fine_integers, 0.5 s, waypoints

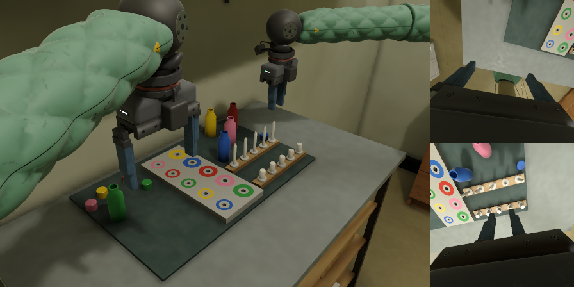R 720 -277 195, -1 0 -100, -1 -100 0, 30. L 596 238 302, 0 0 -100, 0 -100 0, 110. Base. Camera 235 523 610, 57 -64 -51, -74 -67 1
71952,-27684,19467,31393,-146,-124,2980,59636,23836,30227,-31401,-14,43,11000,0,0,0

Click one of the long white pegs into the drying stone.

75933,-16914,14851,31349,-287,66,2980,59616,23931,30186,-31414,-12,42,11000,6,-11,3
